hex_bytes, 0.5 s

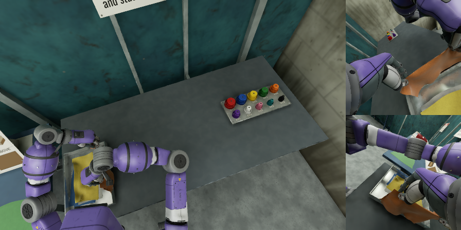R -390 829 121, 1 100 0, -95 1 -30, 0, tips 18 41 122, 23 55 125, 6 47 126, -11 43 56. L -444 828 284, 0 100 -1, -95 -1 -30, 0, tips 17 -38 123, 23 -54 125, 4 -48 126, -10 -43 55. Base. Camera 989, -7 88 47, 100 8 0

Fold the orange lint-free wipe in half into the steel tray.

7F8878922800800800FFF8008008008008008008008008008008008007F086793980A7E2811FEF800800800800800800800800800800800800800800800
